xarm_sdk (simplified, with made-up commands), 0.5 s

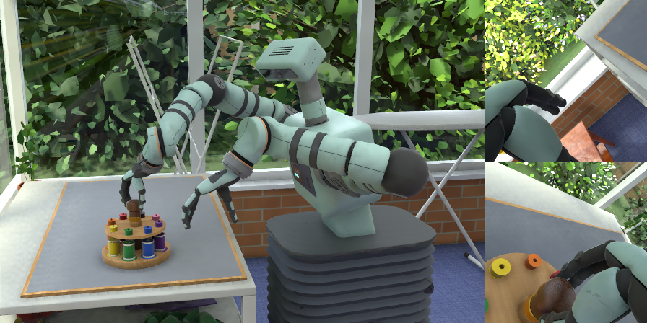R 592 34 151, 1 0 -100, 58 -82 0, 32, tips 12 16 104, 20 61 105, 5 61 105. L 452 360 212, 0 0 -100, -100 0 0, 81, tips 13 10 103, 18 -89 104, 3 -90 105. Base. Camera 651 1472 634, -22 -94 -25, -97 23 0
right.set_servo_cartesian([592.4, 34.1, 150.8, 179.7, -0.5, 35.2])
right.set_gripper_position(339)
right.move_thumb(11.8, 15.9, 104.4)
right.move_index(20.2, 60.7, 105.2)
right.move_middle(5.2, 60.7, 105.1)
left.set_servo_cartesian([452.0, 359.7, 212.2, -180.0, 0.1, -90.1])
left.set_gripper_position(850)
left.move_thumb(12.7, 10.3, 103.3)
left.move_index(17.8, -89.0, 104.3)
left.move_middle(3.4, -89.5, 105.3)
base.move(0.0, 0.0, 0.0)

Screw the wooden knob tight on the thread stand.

right.set_servo_cartesian([592.7, 34.2, 151.2, 179.7, -0.3, 37.2])
right.set_gripper_position(374)
right.move_thumb(11.0, 13.5, 104.6)
right.move_index(20.3, 62.0, 105.3)
right.move_middle(5.2, 62.0, 105.1)
left.set_servo_cartesian([452.1, 359.9, 211.9, -180.0, 0.2, -90.0])
